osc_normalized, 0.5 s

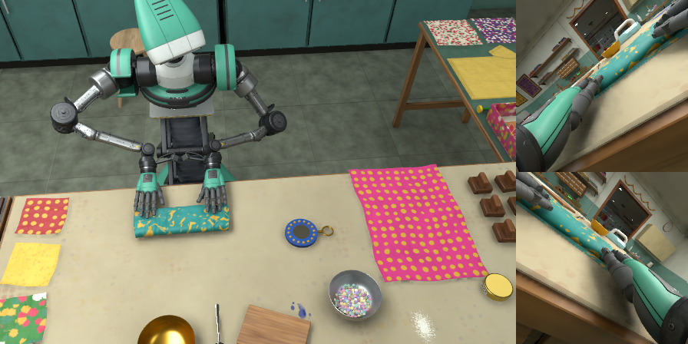R 569 -101 825, 48 0 -88, 88 0 48, 30, tips 56 103 74, 27 144 96, 4 154 102, -18 145 97, -40 123 85. L 570 113 826, 48 0 -88, -88 0 -48, 30, tips 57 -103 74, 27 -143 97, 4 -154 102, -18 -145 98, -40 -122 85. Base. Camera 1688 161 2270, -66 8 -75, 10 100 1

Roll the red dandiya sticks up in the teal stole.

[-0.175, -0.002, 0.000, 0.000, 0.000, 0.000, 0.41, 0.000, 0.000, 0.000, 0.000, 0.000, 0.000, 0.000, -0.006, 0.004, -0.001, 0.005, -0.009, 0.000, 0.000, 0.000, -0.173, 0.003, 0.001, 0.000, 0.000, 0.000, 0.45, -0.017, -0.004, -0.003, 0.000, 0.000, 0.000, 0.000, 0.000, 0.000, 0.000, 0.000, 0.000, 0.000, 0.000, 0.000, 0.000, 0.000, 0.000]
